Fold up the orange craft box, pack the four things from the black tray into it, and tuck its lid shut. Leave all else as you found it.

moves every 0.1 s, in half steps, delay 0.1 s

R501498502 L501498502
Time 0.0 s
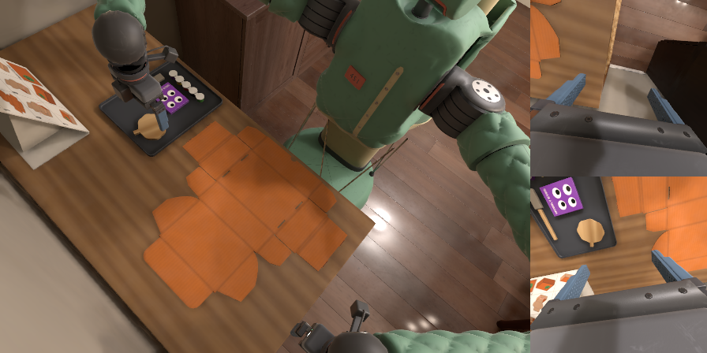C565 R450662363500600500575500434110e434624488 L551676237500600500575500434110e675639249

R503494500 L501494502
R503484500e497490490 L501484502e489492498
R501470502e497476490 L501472502e489478498
R501458502e497462490 L502458503e489466498
R501450502e498458487 L504448502e489460498
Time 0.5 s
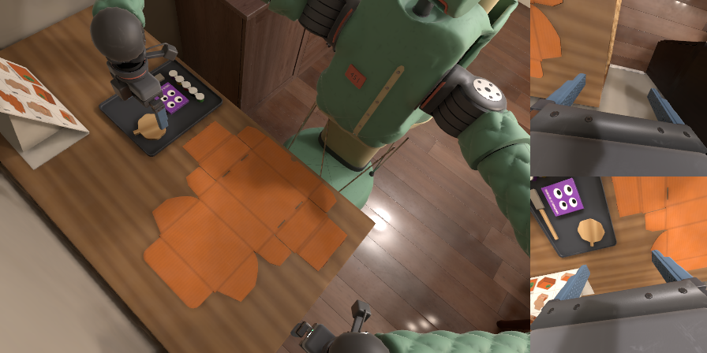C565 R450658363500600500575500434110e434620488 L550672237500600500575500434110e675634249

R503448500e498458487 L503446500e489460498
R503452500e498460487 L500452500e488462497
R501450502e498458487 L500452500e486460498
R501456502e497460490 L501456502e489462498
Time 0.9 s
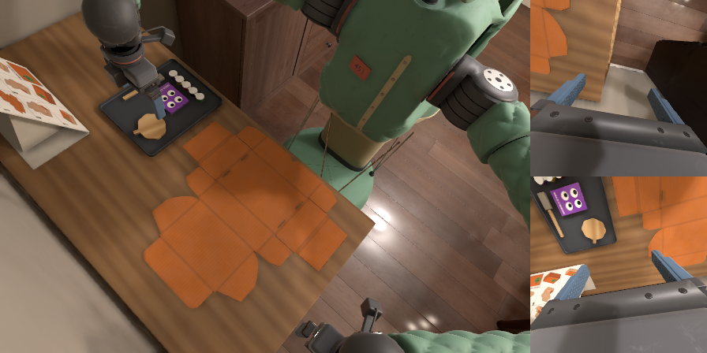C565 R451648363500600500575500434110e434611487 L550662237500600500575500434110e675625249

R501454502e497460490 L502454503e489462498
R501456502e496460488 L502456503e489462498
R501452502e496456488 L503452500e489460498
R503452500e497454490 L503452500e488456497
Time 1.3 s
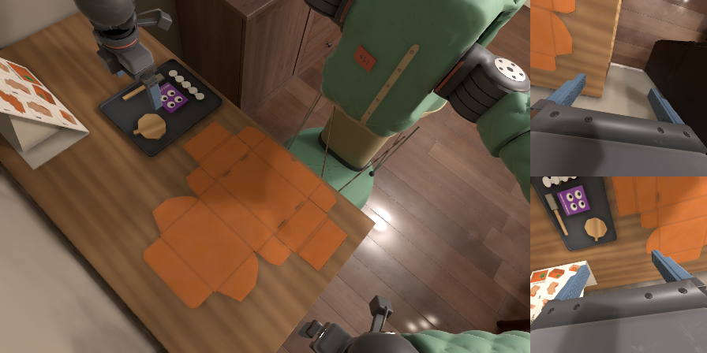C565 R450640363500600500575500434110e434602487 L551653237500600500575500434110e675616249

R504450502e499454488 L501450502e488456497
R502458503e499460488 L501456502e488462497
R501458502e498462487 L501458502e486464498
R501458502e498462487 L501458502e488464497
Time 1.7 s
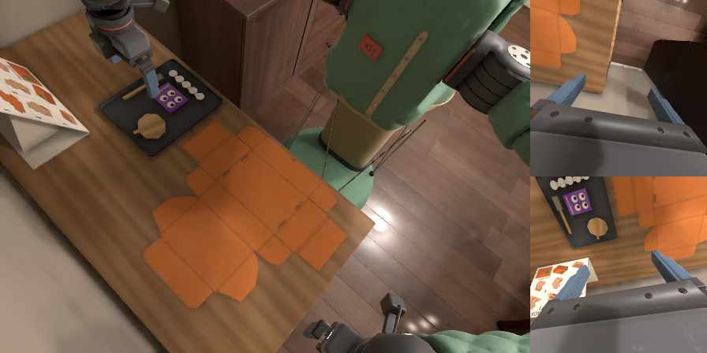C565 R450631363500600500575500434110e434593488 L551644237500600500575500434110e675607249

R503454500e498460487 L501456502e488462497
R503456500e498462487 L501458502e488464497
R503460500e498464487 L503460500e488466497
R501470502e496466488 L503468500e488470497
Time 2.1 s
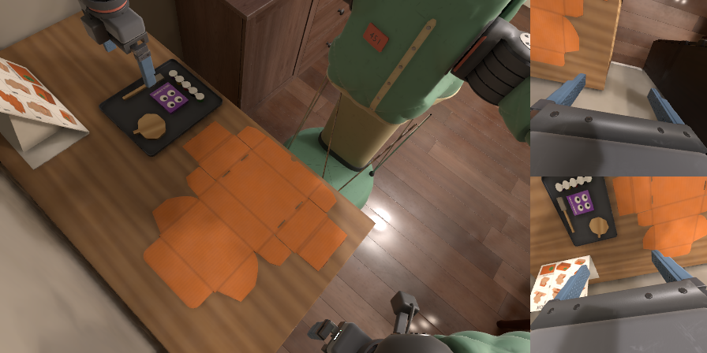C565 R451622363500600500575500434110e434585487 L550636237500600500575500434110e675599249

R501482502e497476490 L501482502e486478495
hold
hold
hold
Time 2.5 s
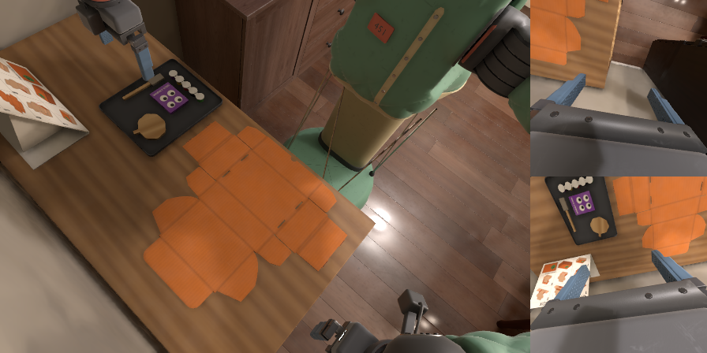C565 R450620363500600500575500434110e434582488 L550633237500600500575500434110e675596249

hold
hold
L504496502 B496500500
B486502500
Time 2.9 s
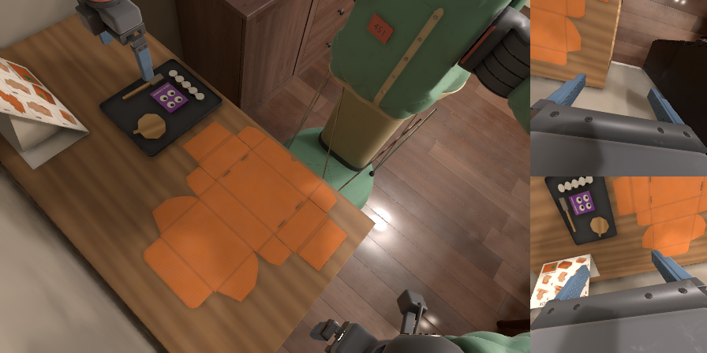C565 R450620363500600500575500434110e435581488 L550633237500600500575500434110e676596249

B472504500
B458505500
B448506500
B441507501
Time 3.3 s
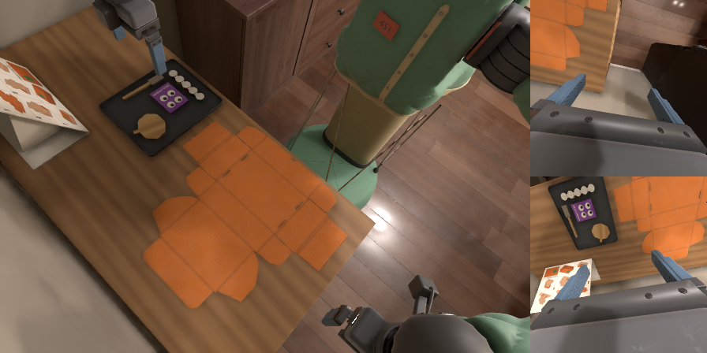C565 R460620372500600500575500434110e447581500 L560633246500600500575500434110e689596260

B437507501
B437507500
B443507500
B449506500
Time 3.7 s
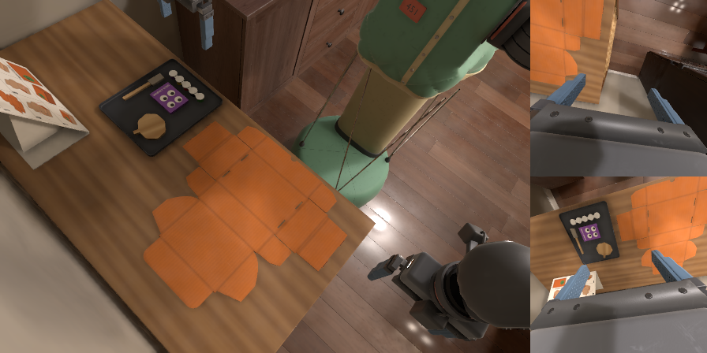C565 R480619389500600500575500434110e465581515 L580633263500600500575500434110e707596277

B461504500
B474503500
hold
hold
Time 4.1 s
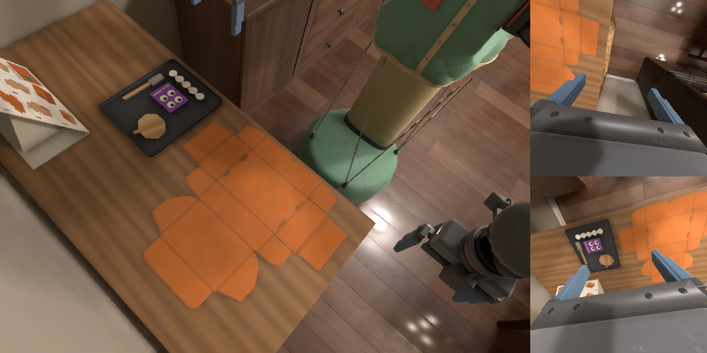C565 R490619398500600500575500434110e473582522 L591633273500600500575500434110e714596284

hold
hold
hold
hold
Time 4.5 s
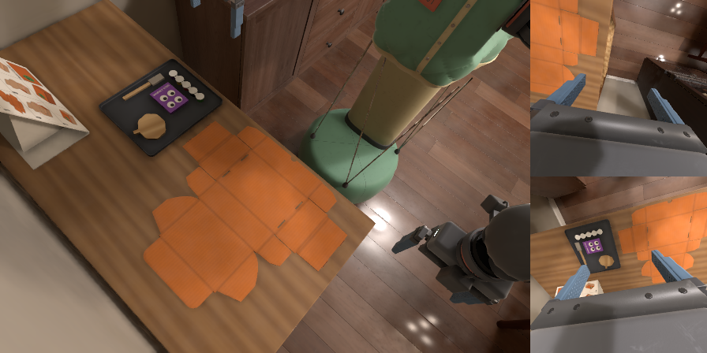C565 R489620397500600500575500434110e473581523 L589634272500600500575500434110e715596284

hold
hold
hold
hold
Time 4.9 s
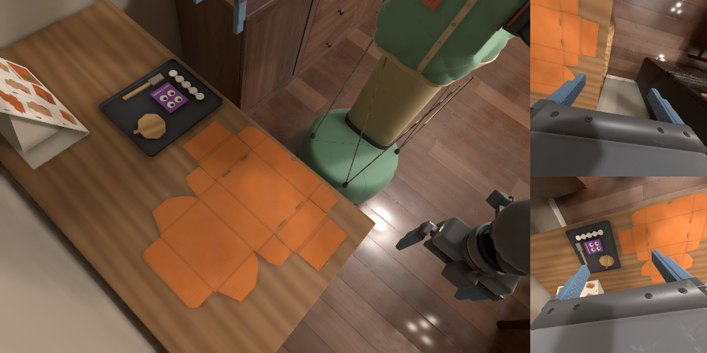C565 R490619398500600500575500434110e473581522 L590633272500600500575500434110e715596284

R503500500500500500492 L500500503500500500491
R498518491 L489518508
R492544476500500500479 L472542513500500500475
R483574460 L456570518
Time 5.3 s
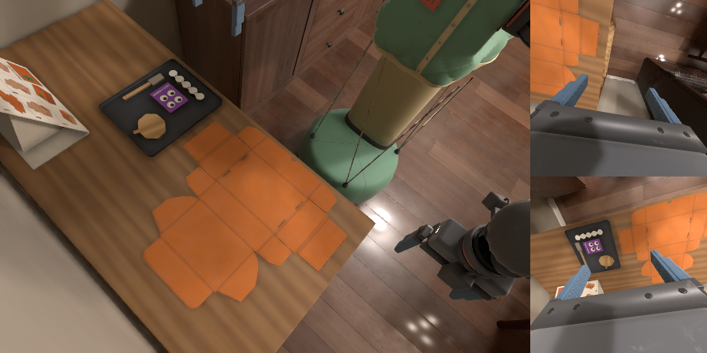C565 R489622397500600500575500434092e473583520 L588636273500600500575500434091e713598284

R479590451500500500486e487526445 L443586520500500500485
R479598448e487528442 L438594524
R481596447498500501487e489526441 L440590523498500501485
R482596449e489532438 L442590523e431536494
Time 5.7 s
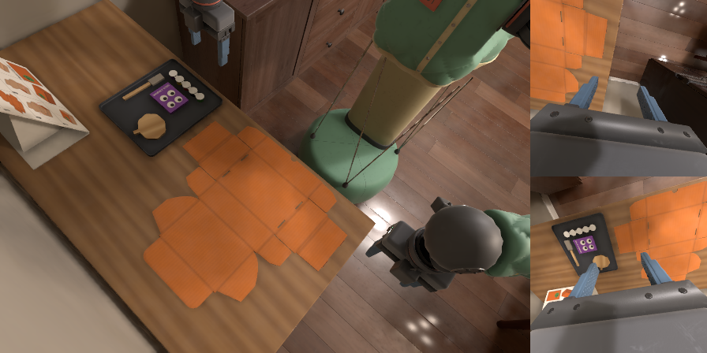C565 R485641386501600501575500434065e470588511 L576654277501600500575500434060e702605282

R482594449498500501486e490536433 L442588523500500503485e431538494
R480594450e491536432 L441590524e427542499
R482596449498500501487e493540430 L442592523500500500485
R481596447e495542429 L441590524
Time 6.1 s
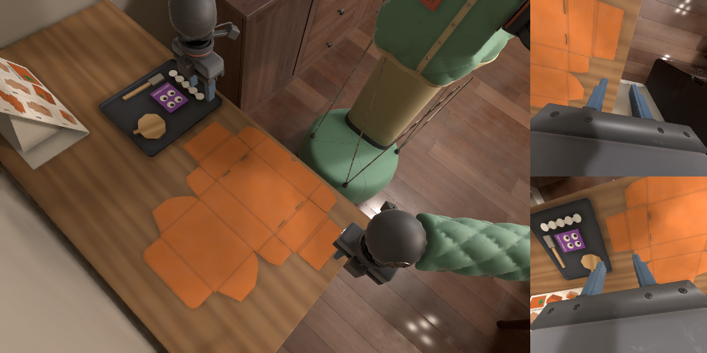C565 R480662375501600501575500434038e469595500 L564674281500600500575500434029e689612282

R479596448498500501486e496544428 L440590523498500501485
R481596447e499544428 L441590524
R482594449498500501488e502544426 L444586522500500503493
R482596446 L453574520
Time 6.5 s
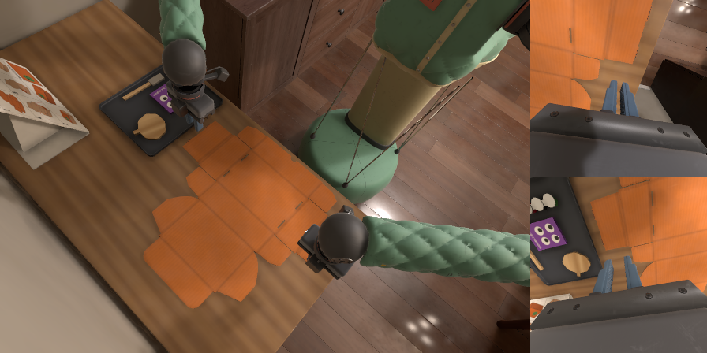C565 R476683364501600500575500434011e468603487 L551693286501600500575499434000e675621283

R482590449498500501493 L467552512
R485576456 L483528508
R489556468
R495528484
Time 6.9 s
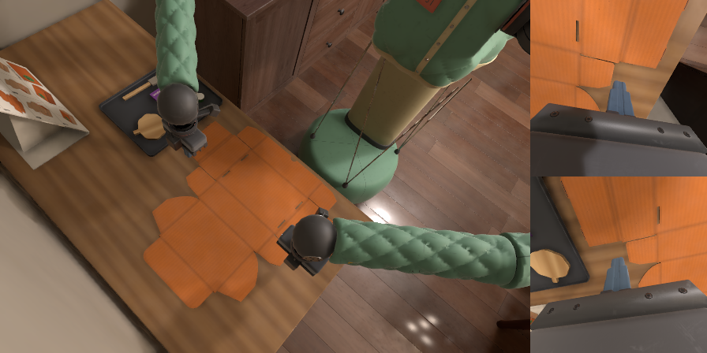C565 R472701354501600500575500434000e469611477 L544703288500600500575500434000e670625284

L503494500
hold
hold
hold
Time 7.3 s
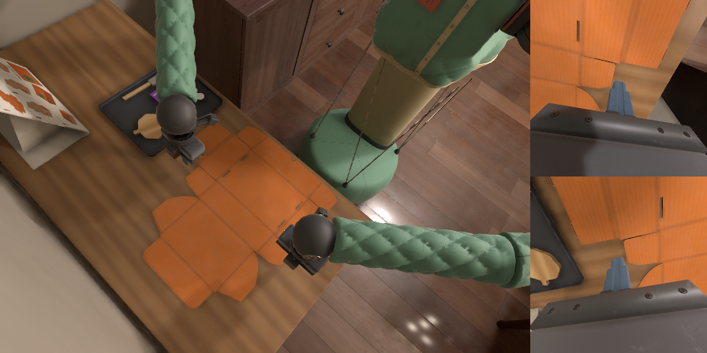C565 R471703353500600500575500434000e469612476 L544703288500600500575500434000e670625284

hold
R504494499 L503496500
L504494502
hold
hold
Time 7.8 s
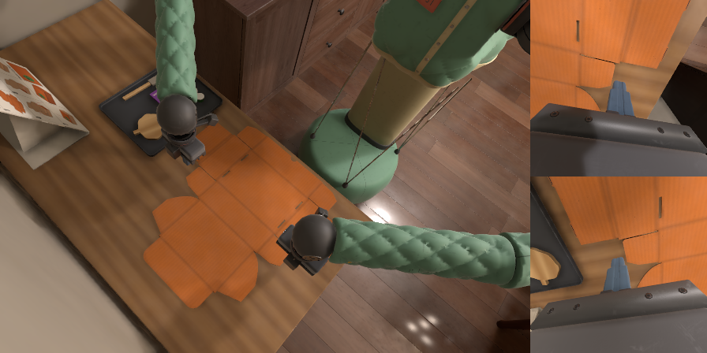C565 R471703353500600500575500434000e469612476 L545703288500600500575500434000e670625284

L503498500
hold
R503506500e504506475 L503508500
R504524502 L503526500
R504540502 L506542501
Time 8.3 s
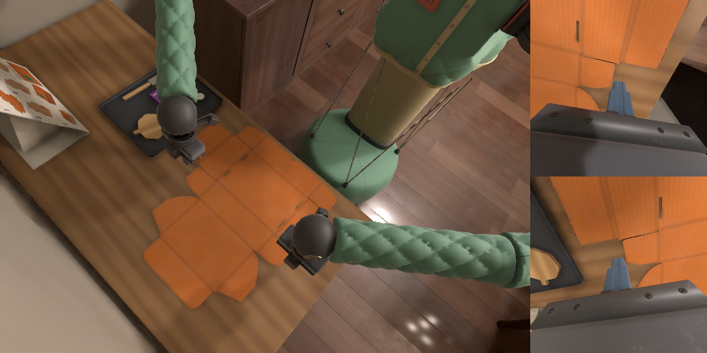C565 R471704353500600500575500434000e469612475 L545704288500600500575500434000e670626285

R504548502501502502500 L506550501e480528507
R504540499 L501542502
R507526500 L498526504
R509512498 L498512507
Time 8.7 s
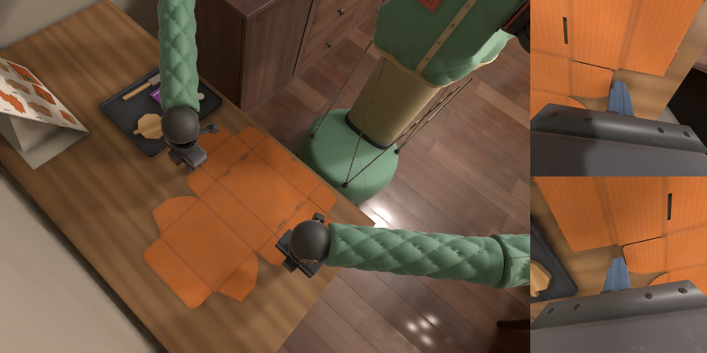C565 R472714353500600500574500433000e470616473 L545714288500600500575500434000e669630285

R514500492 L498502507
R513494490
R510486493 L500500503
R510476493
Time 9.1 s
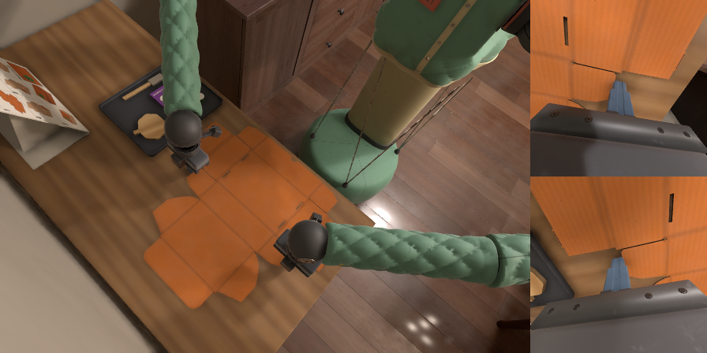C565 R473714352499600501574501433000e470616472 L544714289500600500575500434000e668630285

R511468492
R514462489
R521458484e503490478 Le484512505
R529456478496498495500e504490479
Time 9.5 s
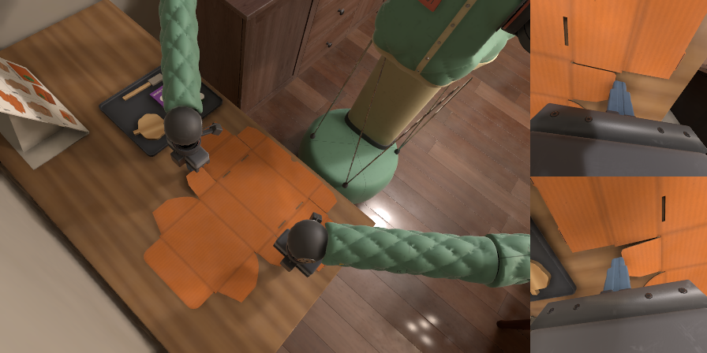C565 R474708351499600501574502433000e470613472 L544714289500600499575499434000e668630285

R536458471494498492500e505498474
R544468465489500488500e504510479
R550482460488500487500e505520474
R550494460486500485500e507526472
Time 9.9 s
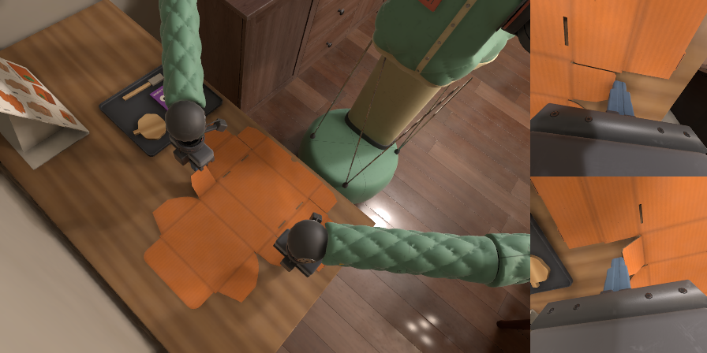C565 R480701346504600497575495434000e470612470 L544714289500600500575500434000e668631285

R547496460486500485500e506530478
R546504461486500485500e506532475
R545520467486500485500e508542471
R539526469490500490500
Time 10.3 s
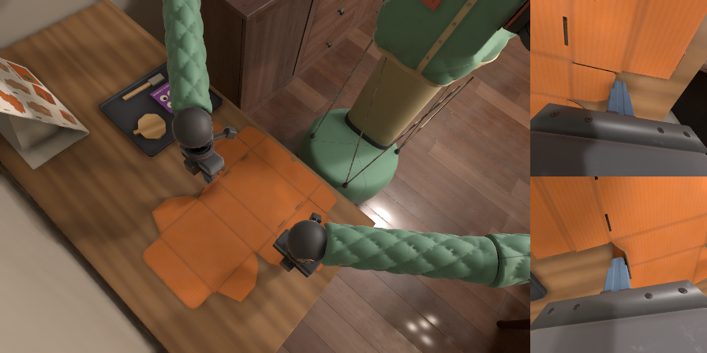C565 R490702338514598488573481435000e471617467 L544714289500600500575500434000e668631285

R532532473494500495500
R528542481
R516534488
R508526494
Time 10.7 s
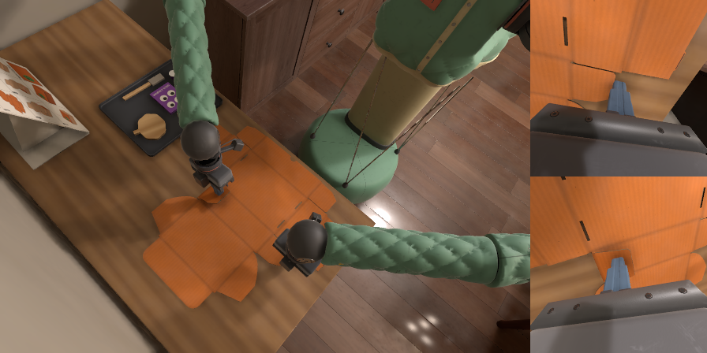C565 R495710333518597484573476436000e472622463 L544714289500600500575500434000e668630286

R504522499
R503514500
hold
R503512500
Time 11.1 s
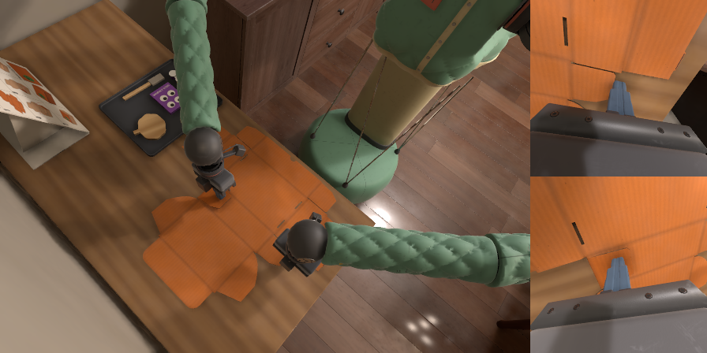C565 R496712332518597484573476436000e473623462 L544714289500600500575500434000e668630286

hold
hold
L498500504
L496500505
L495492506
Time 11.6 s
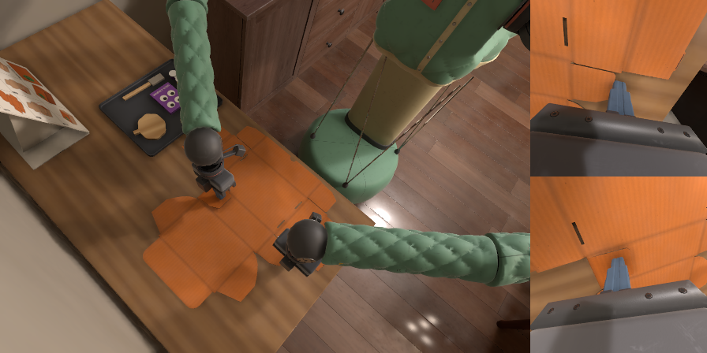C565 R496712332518597484573476436000e473623462 L544714289500600500575500434000e667630286

L495484506
L495472506
L492464509
L487458512
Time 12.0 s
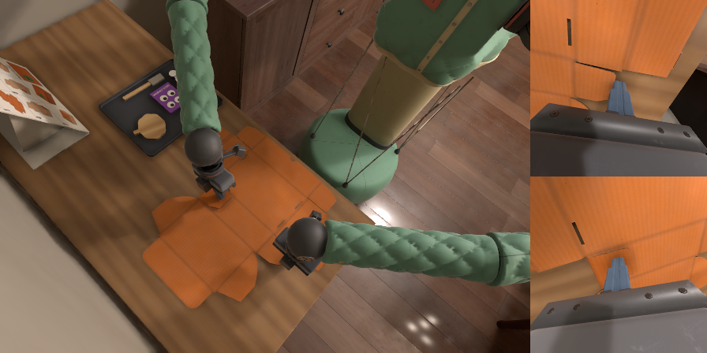C565 R496712332518597485573476435000e473623462 L543711290500600499575499434000e667629285

L480454520
L470454527506500505500
L462462536510500510500
L457478539511500514500
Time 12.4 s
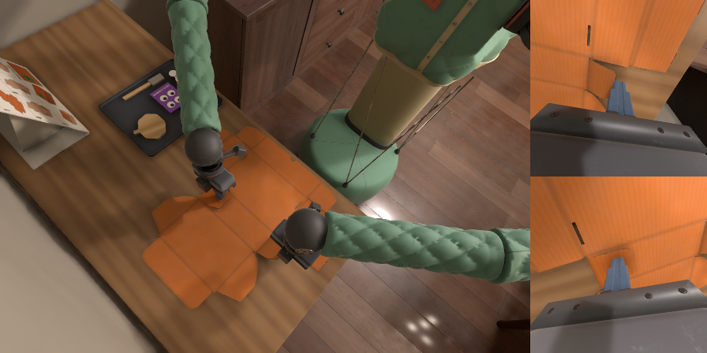C565 R496712332518597484573477435000e473623462 L539702293498600502575503434000e665626286

L452488546512500516500e473520508
Re504510485 L452496543514500515500e474522509
L454496542514500515500e473528510
L459510538514500515500e474536512
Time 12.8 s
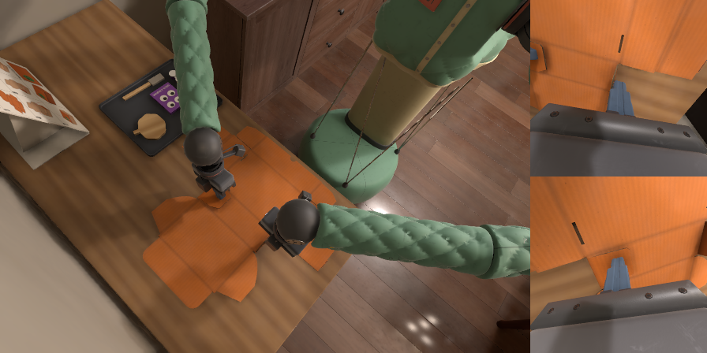C565 R496712332518597484573476435000e473623462 L529701302488599511574516435000e661630287

L462524536511500514500
L468534531
L474538525
L483536518501500502500
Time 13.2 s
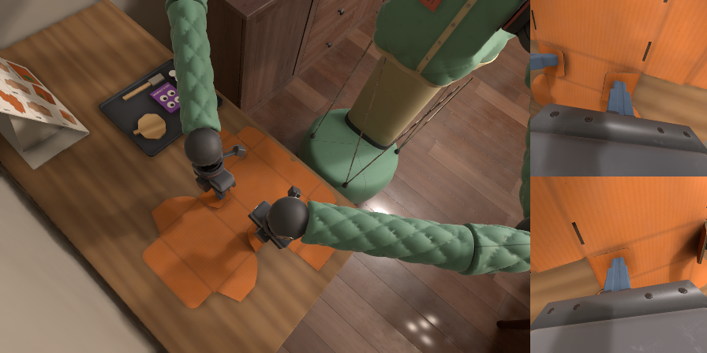C565 R496712332518597484573476435000e473623462 L522708308482597516573524436000e657636289

L493530510
L498520504
L501512502
L501508502
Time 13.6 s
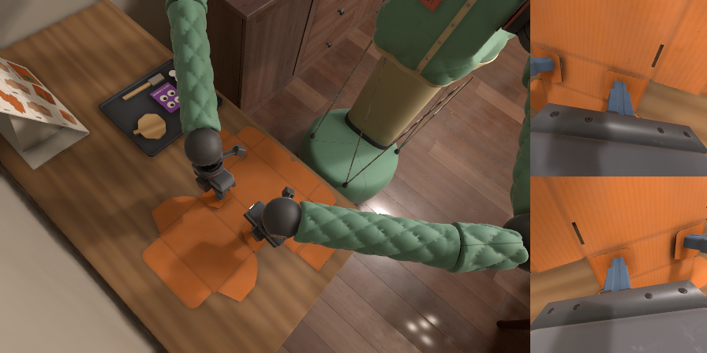C565 R496712332518597484573476435000e473623462 L521712310482597516573524436000e656639290

L501510502
hold
hold
L501512502
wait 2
L501508502
L503502500500502500500
L508484497497512500500e493492500
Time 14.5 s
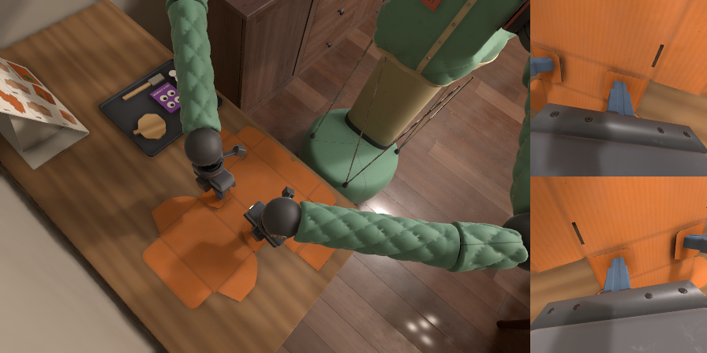C565 R496712332518597484573476436000e473623462 L521712310482597516573524436000e655639290

R503510500 L515466494496524501500e498480497
R498496504 L530452493494534499500
R493480508 L542452499494538499500
R490460520 L544462519493538500500
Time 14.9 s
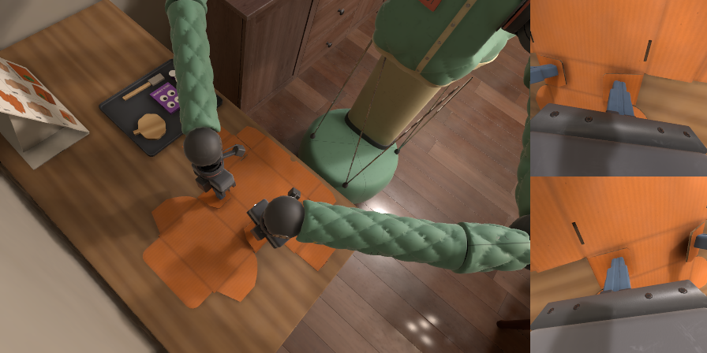C565 R495712332518597484573476436000e472622463 L525706308485598516560522423000e659633288

R494448529501500502510 L541474539493536500500
R510452537509498498500 L539480553494536499500
R529466536516498495521e504484485 L537484557494538499500e499490498
R546484525522496493500 L535492554494538499500
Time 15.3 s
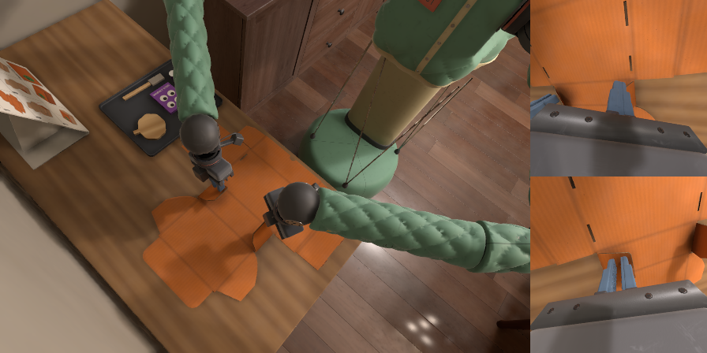C565 R495703338519597488573478435020e471617467 L533701316489598515538518409000e663630286

R556492515527496492519 L535494554494538499500
R550504507528498491500 L535498554494536499500
R543506501528498491520 L533498558494538499500
R539512499527498490500 L534498559493538498500
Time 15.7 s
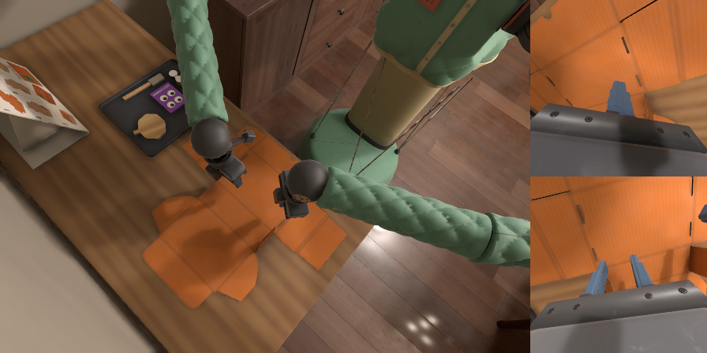C565 R505703341524597506573486433051e473617458 L539700327493599512512513402000e664629286

R539514496527498490520 L533498561493538498500e487496502
R535516494527498492500 L533498558494536499500e487494502
R537514493527498492519 L531498559494536499500
R537514493527498492500e536524421 L532500556494536499500
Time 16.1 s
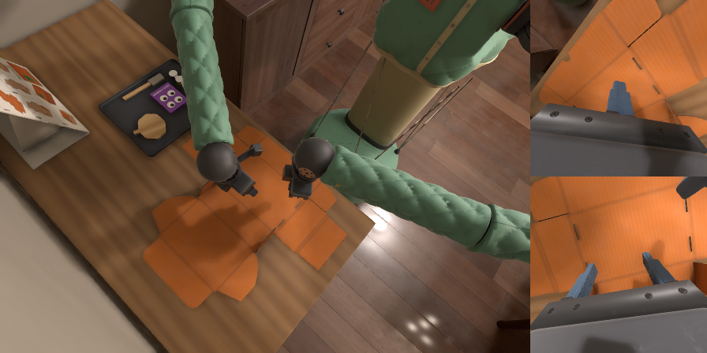C565 R513706340531592525573494432091e478620445 L546700340497600509485509401000e663627286

R534516495526498491500e535528429 L529500558494538499500
R522520496516498495500e527526450 L528502561493538500500
R508524501e517528470 L527506562493538500500
R501516502500500500500e511520484 L522502563494538499500
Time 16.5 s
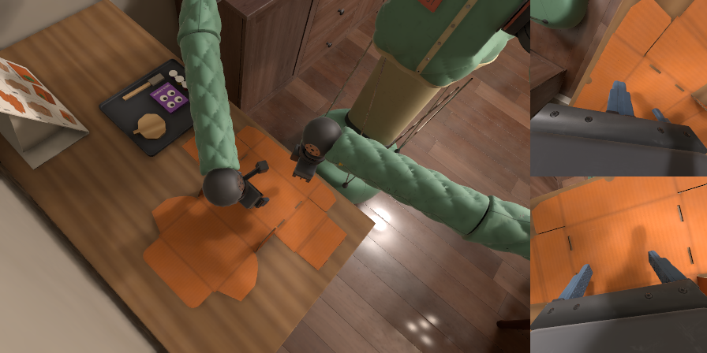C565 R518710338534586538574501433100e482623437 L552701351499600505460504409000e660626287

R502514503 L522504563494536499500
R502512503 L520506557494534499500
R505514504 L517506547494528499500
L511502532497518500500
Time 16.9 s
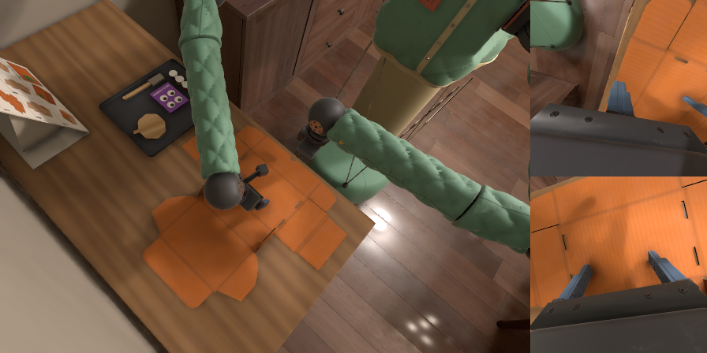C565 R518713338535586538574500433100e482624437 L556703363500600501438500422000e654626288

R505516504 L504500512
hold
hold
hold
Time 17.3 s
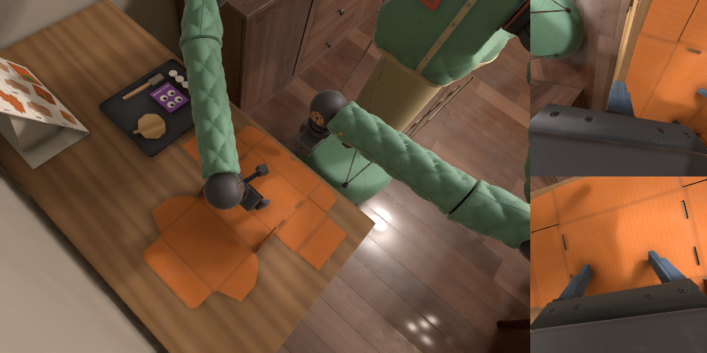C565 R518713338535586538574500433100e483625437 L557703366500600500434500425000e653626289

hold
hold
L498496501
hold
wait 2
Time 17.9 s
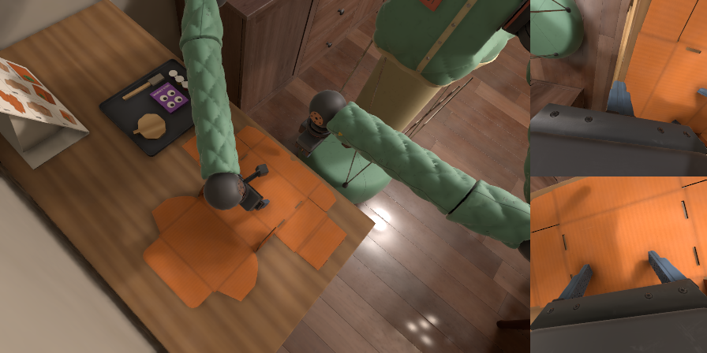C565 R518713338535585538574500433100e483625437 L556703366500600500434500425000e653626289

L503516500
L501536502
L502548503
L501546502e490524507
L502536499e492516506
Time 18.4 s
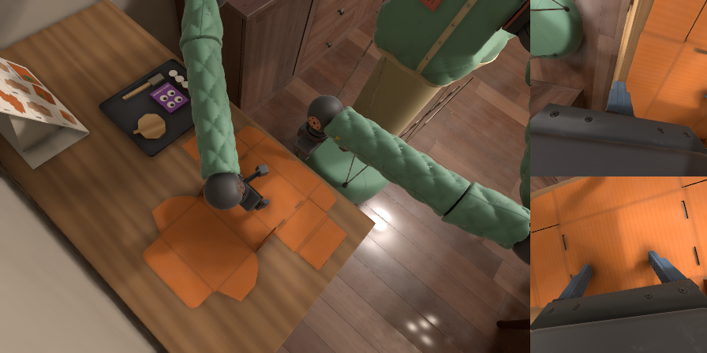C565 R518713338535585538574500433100e483625437 L556711366500600500434500425000e653631290

L498520497e494512505
L495508494e498514504
L493500490e495506504
L494494492e498502501
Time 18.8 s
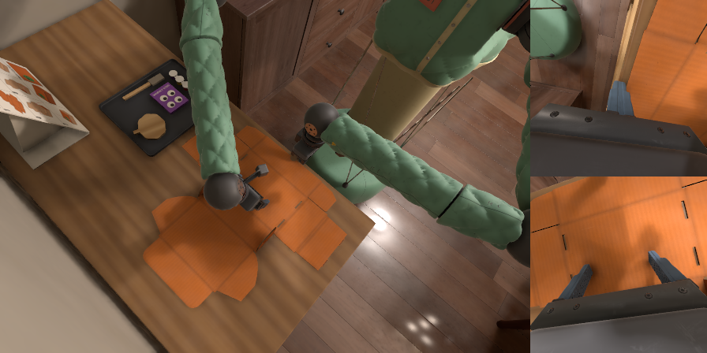C565 R518713338535585538574500433100e483625437 L556714365500600500434500425000e652632290

L498488497
L498480497497500502500
L496476495494500505500
L495470494490500507500
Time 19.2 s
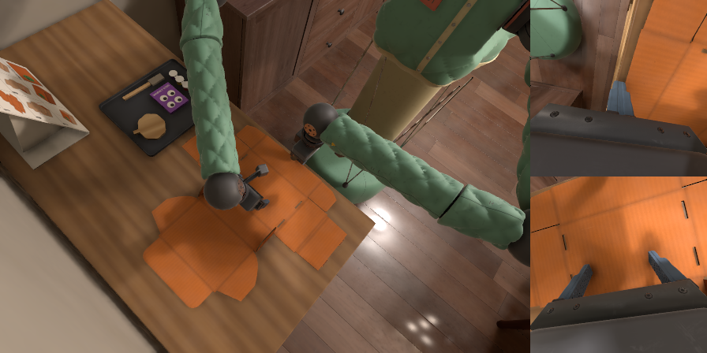C565 R518713338535585538574500433100e483625437 L555712365500600499434499425000e652630290

L493466490488500511500
L489462486484500515500
L484462482482500516500
L476462475479500518500
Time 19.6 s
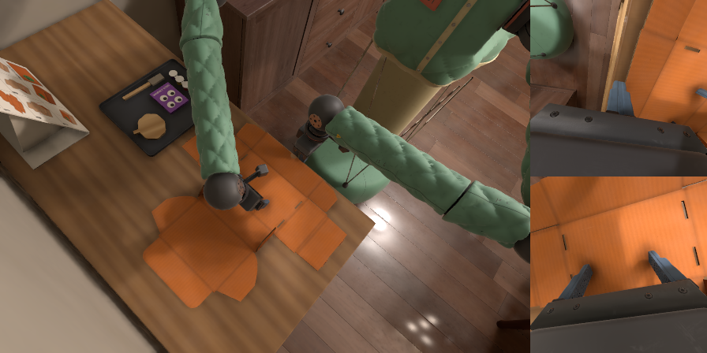C565 R518713338535586538574500432100e483625437 L554707363493599491434488426000e652626289

L469464465477500522500
L462474459474500525500
L456486451472500526500e493482500
L455496449472500523500
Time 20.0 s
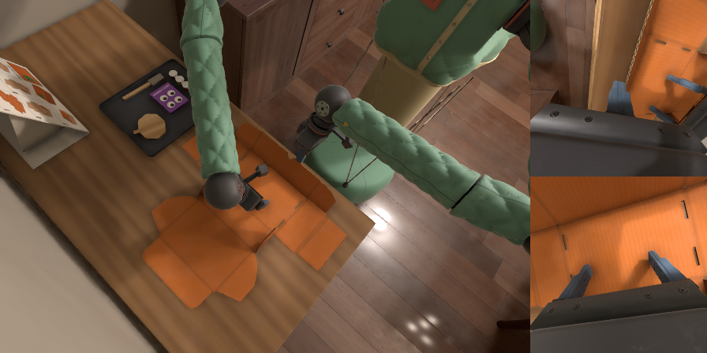C565 R518713338535586538574500432100e483625436 L548700357478595475437467429000e651621289

R505514506 L456500448474500522500
L460514453484500515500
L461524454
L467534459
